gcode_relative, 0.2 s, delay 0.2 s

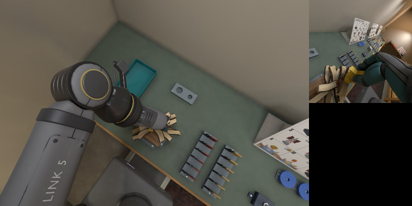R 366 135 350, 0 0 -100, 22 -97 0, 7, tips 13 30 104, 17 49 105, 3 49 106. Base. Camera 333 113 729, 19 13 -97, 57 -82 0

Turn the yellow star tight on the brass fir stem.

G91 G1 X-0.9 Y1.3 Z2.2 A0.3 B-0.1 C22.9 S11.8
M100 (thumb) -0.1 -2.1 0.3
M100 (index) 0.1 2.2 0.4
M100 (middle) -0.1 2.1 -0.1
